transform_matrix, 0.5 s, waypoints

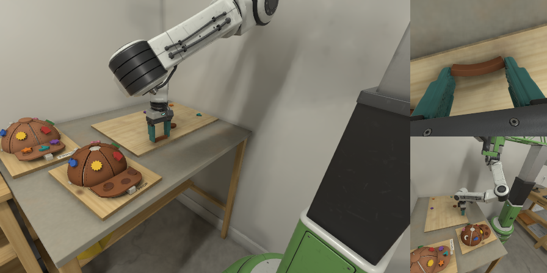R 581 167 886, 0 0 -100, -18 98 0, 65. Base. Camera -128 496 1304, 69 -56 -47, -59 -80 8
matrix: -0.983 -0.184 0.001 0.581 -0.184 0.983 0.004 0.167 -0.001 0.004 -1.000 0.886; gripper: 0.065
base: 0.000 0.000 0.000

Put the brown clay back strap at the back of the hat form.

matrix: -0.966 -0.258 0.000 0.587 -0.258 0.966 0.003 0.332 0.000 0.003 -1.000 0.987; gripper: 0.055
